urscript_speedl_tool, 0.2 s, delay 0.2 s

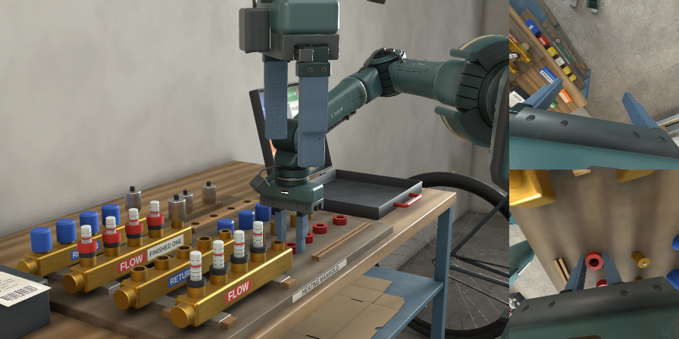R 68 447 1243, 0 100 0, -84 0 55, 30. L 33 118 607, 0 100 0, 20 0 -98, 110. Base. Camera 480, 0 24 97, 100 0 0

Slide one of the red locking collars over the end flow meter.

speedl(in_tool([0.019, -0.006, -0.115, 0.00, 0.00, 0.00]), a=5) # right
rq_move(192) # right
speedl(in_tool([0.000, 0.000, 0.000, 0.00, 0.00, 0.00]), a=5) # left
rq_move(0) # left
set_base([0.000, 0.000, 0.00])
